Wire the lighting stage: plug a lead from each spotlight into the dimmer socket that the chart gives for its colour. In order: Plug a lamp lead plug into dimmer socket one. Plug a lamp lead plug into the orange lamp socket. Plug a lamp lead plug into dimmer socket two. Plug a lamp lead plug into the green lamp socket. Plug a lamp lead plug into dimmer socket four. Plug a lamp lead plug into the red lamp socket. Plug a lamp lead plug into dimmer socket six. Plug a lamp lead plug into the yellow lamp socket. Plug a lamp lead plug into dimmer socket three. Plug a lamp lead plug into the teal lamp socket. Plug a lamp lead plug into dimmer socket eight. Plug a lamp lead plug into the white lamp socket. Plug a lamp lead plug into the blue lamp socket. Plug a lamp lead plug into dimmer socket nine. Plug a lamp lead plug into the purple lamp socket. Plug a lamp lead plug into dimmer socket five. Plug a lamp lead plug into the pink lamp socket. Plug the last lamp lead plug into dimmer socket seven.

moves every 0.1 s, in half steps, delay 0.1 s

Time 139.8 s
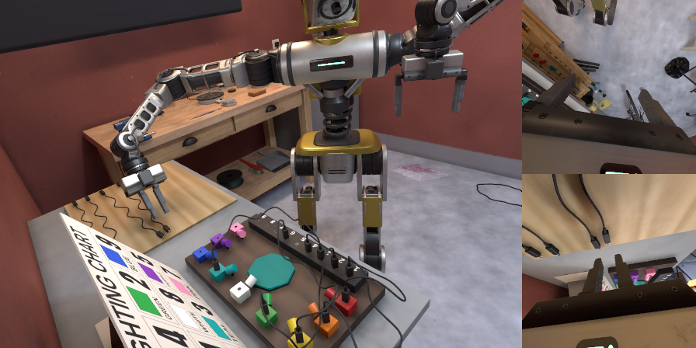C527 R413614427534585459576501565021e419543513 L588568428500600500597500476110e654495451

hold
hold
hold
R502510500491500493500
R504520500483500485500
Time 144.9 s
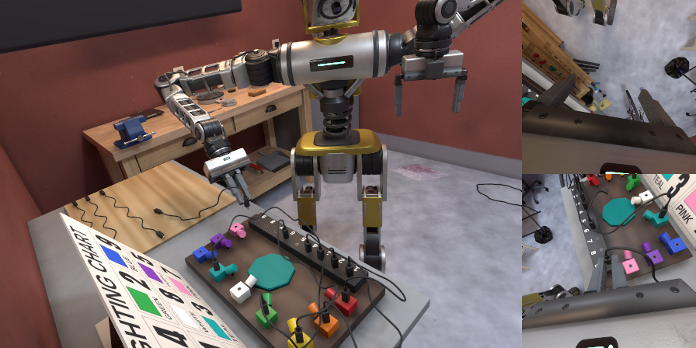C527 R474604414536570438414500450010e419546508 L588568428500600500597500476110e654495451

R523504482500500502500
R534508473
R538510471
R534518475
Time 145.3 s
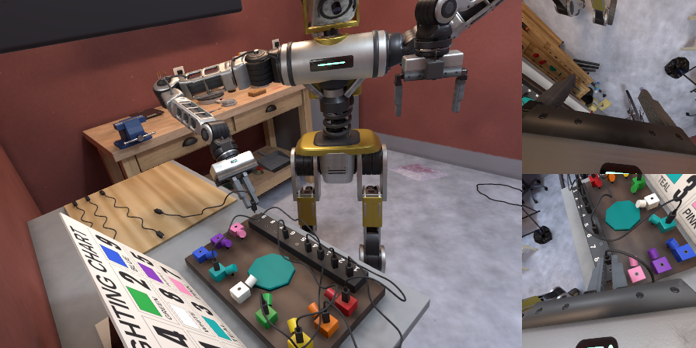C527 R481606409535571439414499450010e420549499 L588568428500600500597500476110e654495451

R525528484
R513528491
R506524496502500500500
R502520500
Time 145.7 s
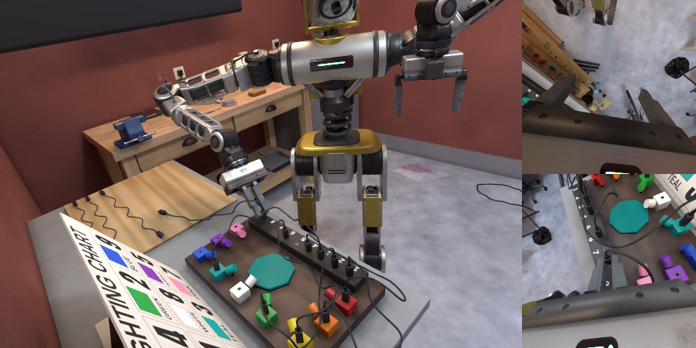C527 R484611407535571439414500450010e421552494 L588568428500600500597500476110e654495451

R500520500
R500522500
R498524502
R498526500
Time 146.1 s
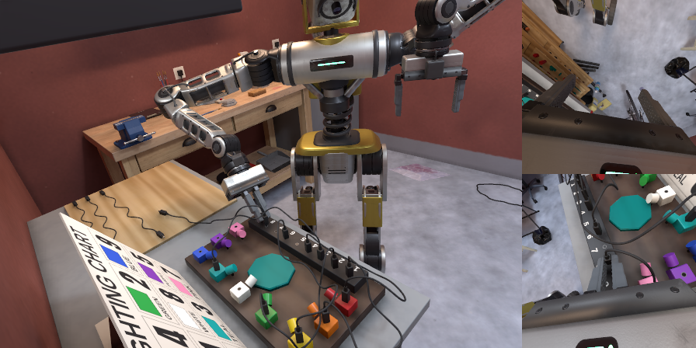C527 R485614407536570438414500449010e421553493 L588568428500600500597500476110e654495451

R498526500
R498522500
hold
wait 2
R498508500
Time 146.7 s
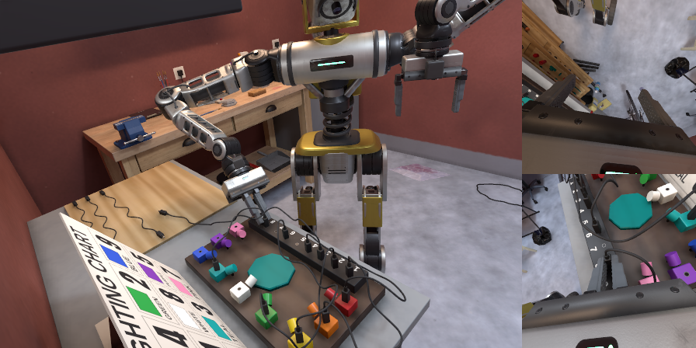C527 R485616407536570438414500449010e421554493 L588568428500600500597500476110e654495451

R498498500
R498496500
hold
hold
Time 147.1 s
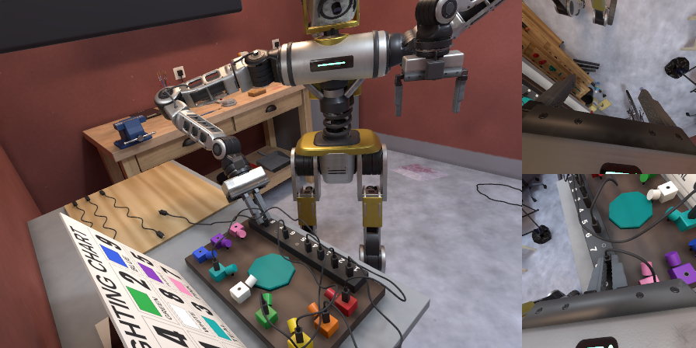C527 R485616407536571439414500449010e421554493 L588568427500600500597500476110e654495451

hold
R498496502498500500511
hold
hold
hold
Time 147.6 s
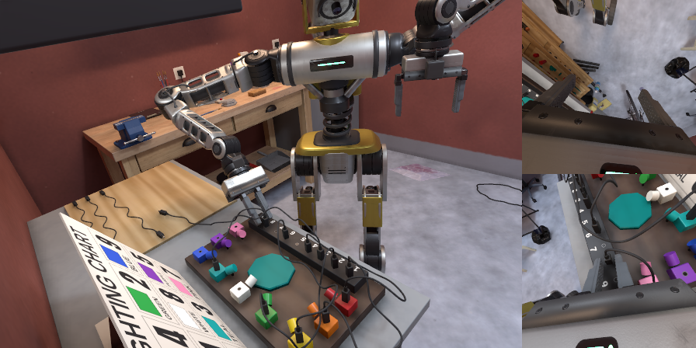C527 R484615407536571439414500450021e421554493 L588568428500600500597500476110e654495451

hold
R498494502
R495486508
R489466517502500502500
R486446523504500504500
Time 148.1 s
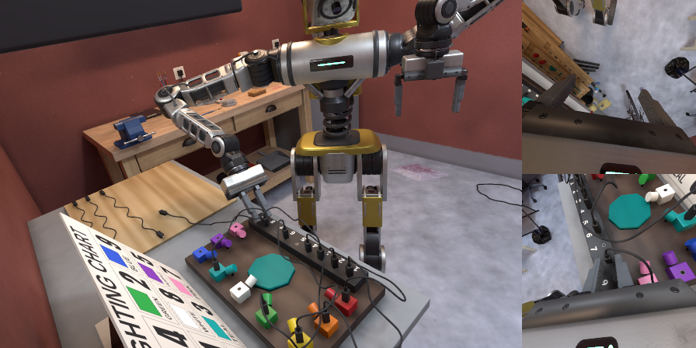C527 R484614408536571439414500449021e421553494 L588568428500600500597500476110e654495451

R480426526507498511500
R472416526514496519500
R458426529522492528500
R445450535529490534500
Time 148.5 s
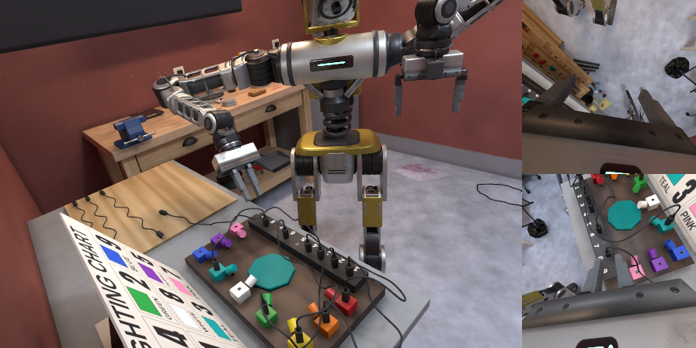C527 R479599413530577443414496449021e419546501 L588568428500600500597500476110e654495451

R427486540533490535500
R411516545533490537506
R402532550533488535500
R400536550535488535500
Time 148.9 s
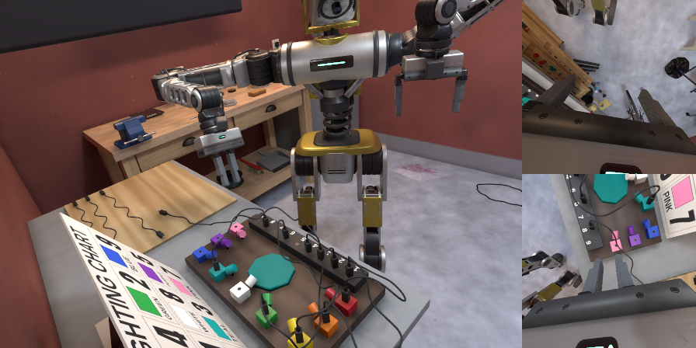C527 R462595423509594467422486439027e419542503 L588568428500600500597500476110e654495451

R398538552537488535500
R398536552537488533500e498496502
R398534552537488533500
R400534550537488533500
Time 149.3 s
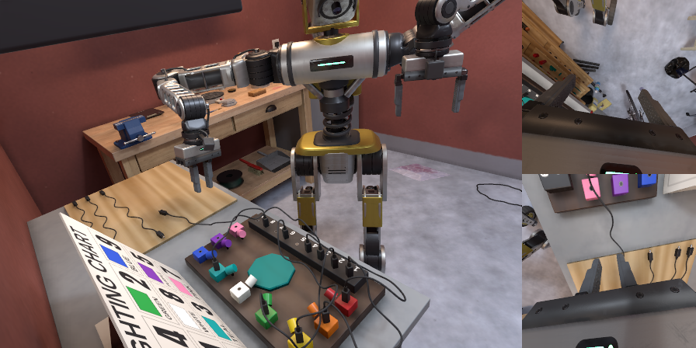C527 R443602433490599490431486429027e419542504 L588568428500600500597500476110e654495451

R400536550539488531500
R400534550538488529500
R404532550536490527500
R413528545530492524500
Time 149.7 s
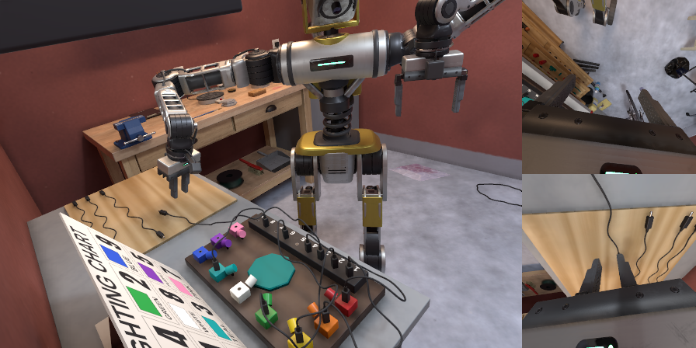C527 R421609445468593516440493420027e419543504 L588568428500600500597500476110e654495451

R434520531521494516500
R458514521513496509500
R479508510
hold
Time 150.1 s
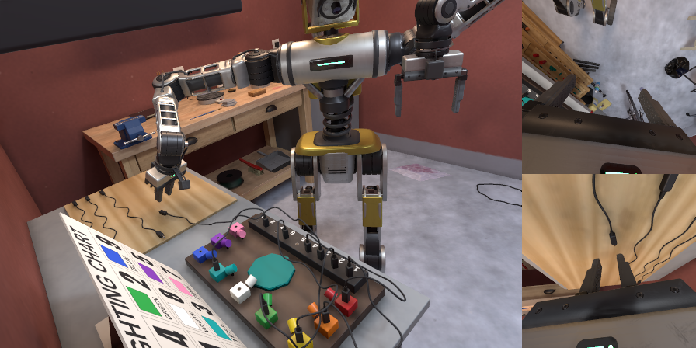C527 R406614453456585530445500417027e419545504 L588568428500600500597500476110e654495451

R500500500
hold
R500502498500500502500
R498510494505500510500
R495522490511500517500
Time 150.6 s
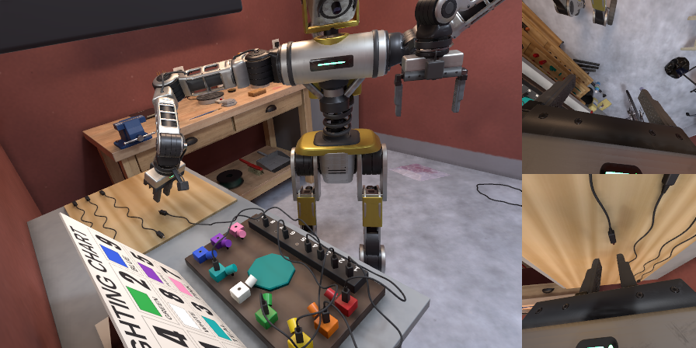C527 R405614453455584530445500417027e419545504 L588568428500600500597500476110e653495451

R493534487516498523500e507514439
R493542487516498525500
R495538492509500517500
R498532498
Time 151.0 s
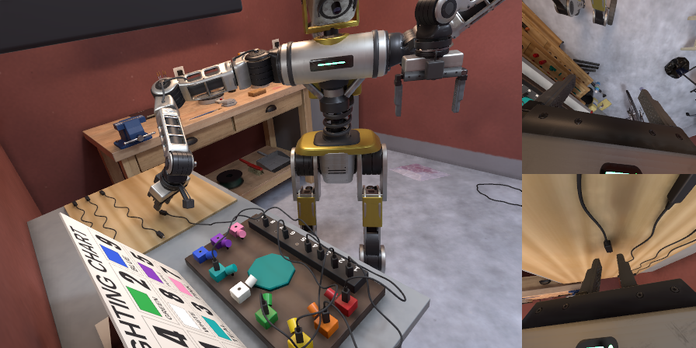C527 R404621450442573537446500416027e421548492 L588568428500600500597500476110e654495451

R498520500
R502510500
hold
hold
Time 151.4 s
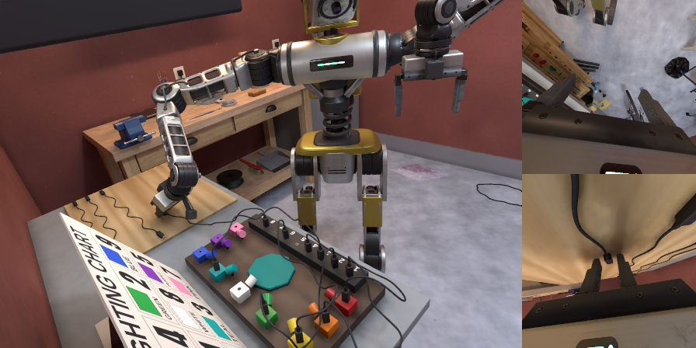C527 R404626450441571539445500416027e421550489 L588568428500600500597500476110e654495451

R500500500500500500472
hold
hold
hold
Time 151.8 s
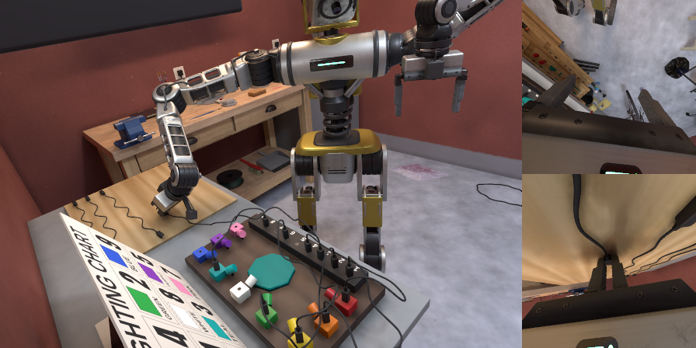C527 R404626450441571539445500416011e421551489 L588568428500600500597500476110e654495451

hold
hold
R500482500
R502462496496500500500
R511436487486504499500
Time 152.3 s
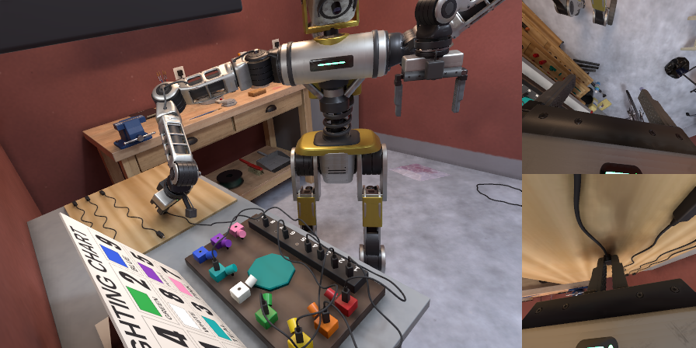C527 R404623450441571538445499416010e421550490 L588568428500600500597500476110e654495451

R520414476474510500500
R531402461458518499500
R540400451448522498500
R549406442443526495500
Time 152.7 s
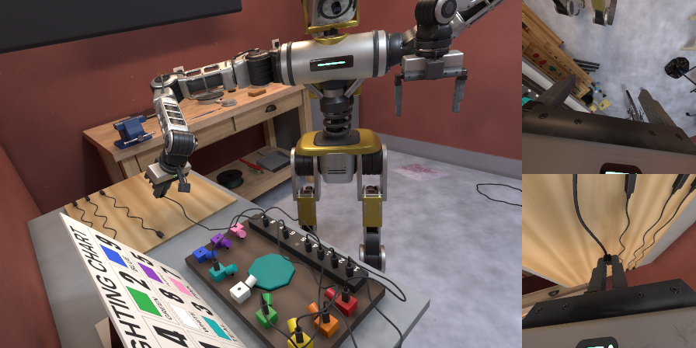C527 R409604443444579525438479424010e420545496 L588568428500600500597500476110e654495451

R555414435443528493500
R560422427443528489500
R566430420443528487500
R568434418443528485500e507480467
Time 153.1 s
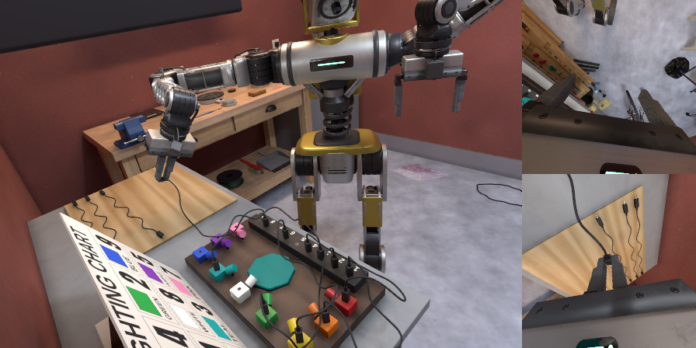C527 R424584426453588495421455458010e420540494 L588568428500600500597500476110e653495451

R570440418444528482500
R571456416446528478500
R575476412446528476500
R579494407448528474500
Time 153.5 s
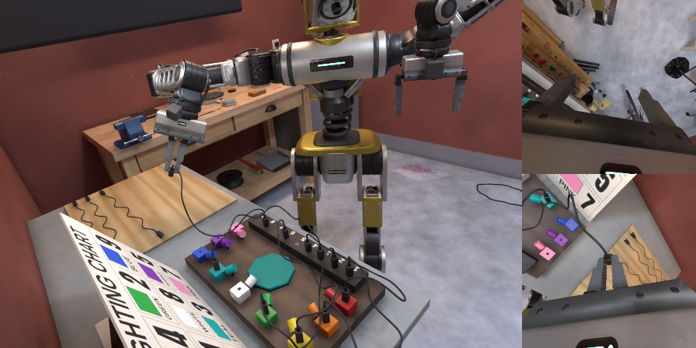C527 R439574407462587468409458496010e422538485 L588568428500600500597500476110e654495451

R581508405447528470500
R577518408449526468500
R573530414451524468500
R562546427460520471500
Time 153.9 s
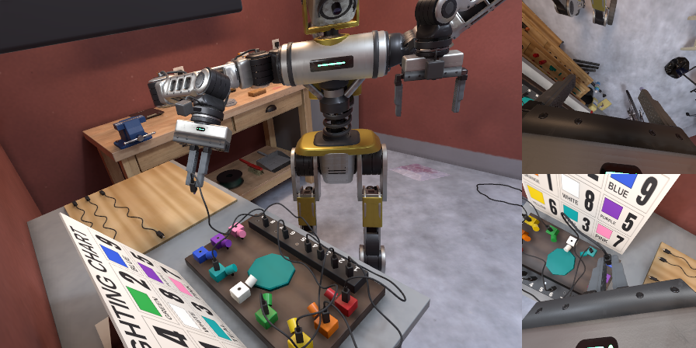C527 R454577389471579446405480523010e425541476 L588568428500600500597500476110e654495451

R549560442470514476500
R537562457481506486500e516530477
R525558468492502495500e516526479
R516544479e514518481
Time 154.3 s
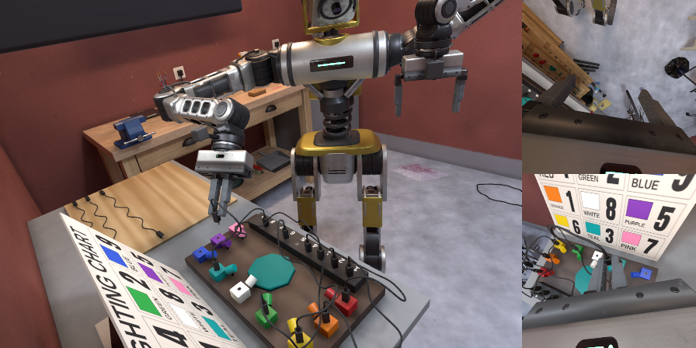C527 R464588377477571434406500533010e429549469 L588568428500600500597500476110e654495451

R511530487e511516487
Re505508494
R502504500
hold
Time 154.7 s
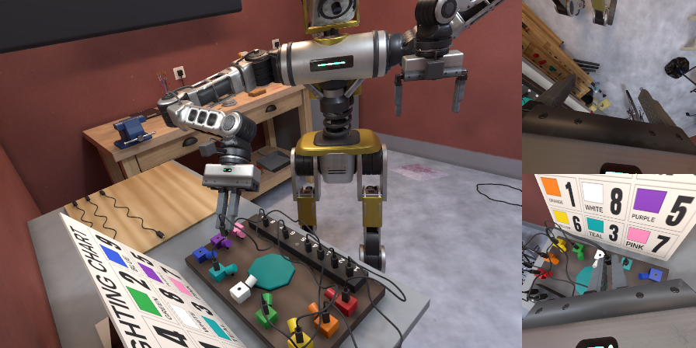C527 R466594375477571433406500533010e432553466 L588568428500600500597500476110e654495451

hold
hold
hold
hold
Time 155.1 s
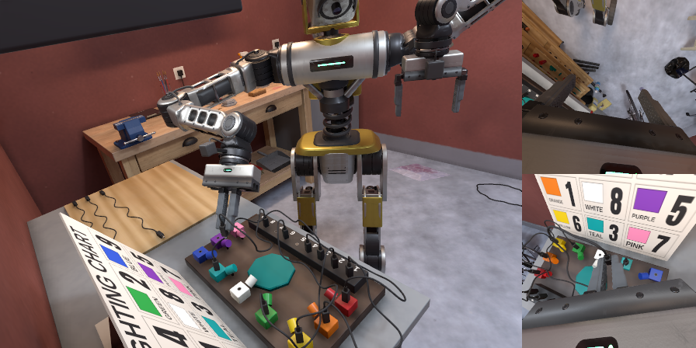C527 R467594375477571434406500533010e432553466 L588568428500600500597500476110e654495451

hold
R500500498
R505504482
R509508465498500500500
R514512451498502500500
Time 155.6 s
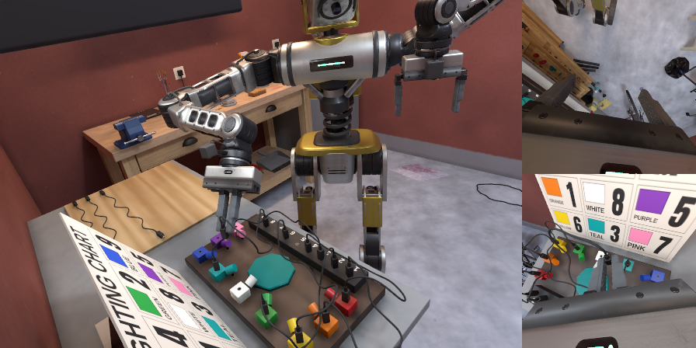C527 R467595371476571433406500533010e434554463 L588568428500600500597500476110e654495451

R516518445
R512532455498500500500
R508546471
R505556484
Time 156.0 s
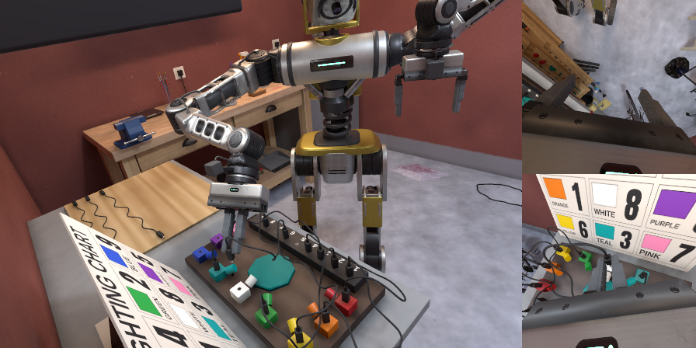C527 R470602362476570433406500534010e440557456 L588568428500600500597500476110e654495451

R501556490
R502546494
R502534498e508508495
R502526500
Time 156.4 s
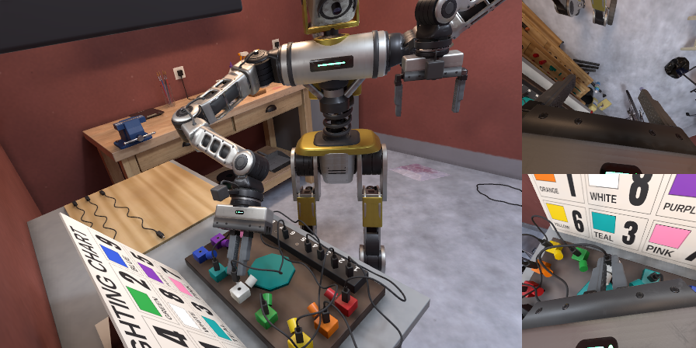C527 R470611360476570433406500534010e442561455 L588568428500600500597500476110e654495451

R500522500
R500522500
R500524502
R500526502
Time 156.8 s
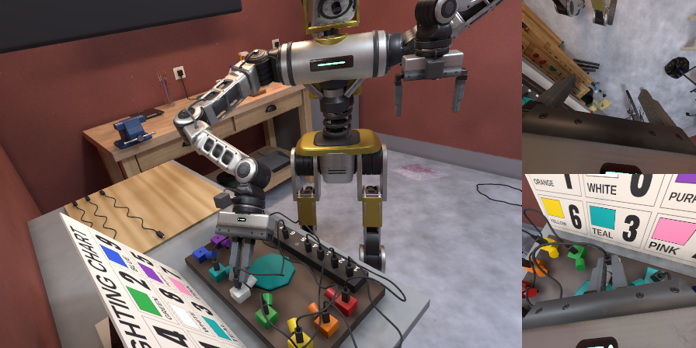C527 R470615360476569432406500534010e443563455 L588568428500600500597500476110e654495451

R500528502
hold
hold
hold
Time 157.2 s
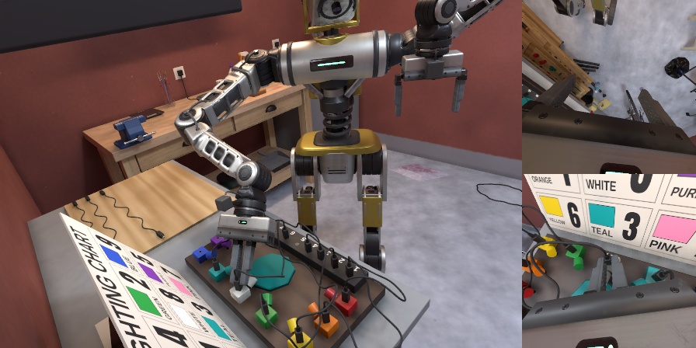C527 R470616360476569431406500534010e443564455 L588568428500600500597500476110e654495451

hold
R500508500
R500498500
R500496502
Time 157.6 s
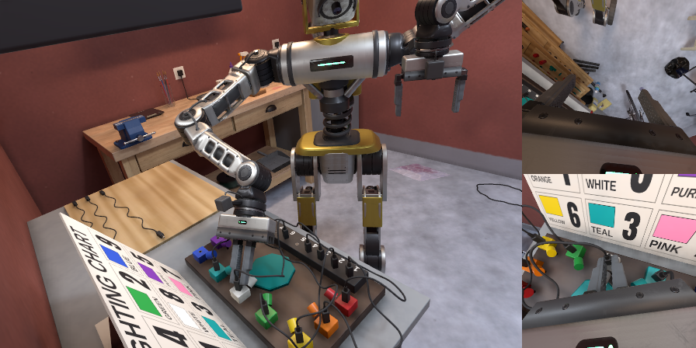C527 R470616360476569432406500534010e443564455 L588568428500600500597500476110e654495451

hold
hold
hold
R500496502500500500511
hold
